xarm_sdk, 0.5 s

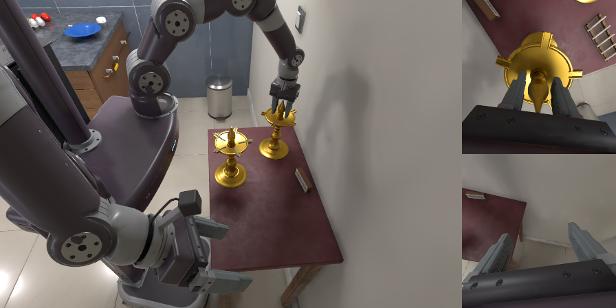R 366 -216 380, 74 24 -63, 51 -81 28, 94. L 443 419 207, 1 0 -100, -94 33 -1, 43. Base. Camera 394 -364 795, -12 66 -74, 98 19 1
right.set_servo_cartesian([366.2, -215.8, 380.1, 156.1, -46.3, 49.7])
right.set_gripper_position(850)
left.set_servo_cartesian([442.5, 418.5, 207.0, -179.7, 0.0, -109.3])
left.set_gripper_position(384)
base.move(0.0, 0.0, 0.0)

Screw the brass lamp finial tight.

right.set_servo_cartesian([366.1, -215.8, 380.1, 156.1, -46.4, 49.7])
left.set_servo_cartesian([442.5, 418.5, 207.0, -179.9, 0.0, -49.1])
base.move(-0.1, 0.1, 0.0)
